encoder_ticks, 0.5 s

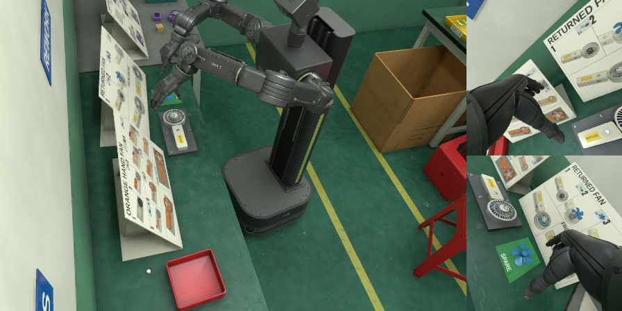R joints 27 80 -16 129 75 -71 25, 438 -299 129, -1 -1 -100, 95 32 -1, 61, tips 13 -11 103, 13 89 104, 5 37 63, -9 34 56, -18 32 51. L joints 126 18 -111 90 89 -69 72, 571 16 253, 0 0 -100, -100 0 0, 81, tips 13 10 103, 18 -89 104, 3 -90 105, -11 -90 102, -24 -88 86. Torso joints 620. Base. Camera 875 947 1169, -35 -53 -77, -89 45 9
2353,2961,1862,3519,2899,1245,2330,61,13,-11,103,13,89,104,5,37,63,-9,34,56,-18,32,51,3482,2252,788,3068,3063,1262,2868,81,13,10,103,18,-89,104,3,-90,105,-11,-90,102,-24,-88,86,620,0,0,2048

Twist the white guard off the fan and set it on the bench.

2350,2922,1864,3525,2873,1227,2328,61,13,-10,103,13,89,104,5,37,62,-9,33,56,-17,32,51,3482,2252,788,3068,3063,1263,2868,81,13,10,103,18,-89,104,3,-90,105,-11,-90,102,-24,-88,86,620,0,0,2048
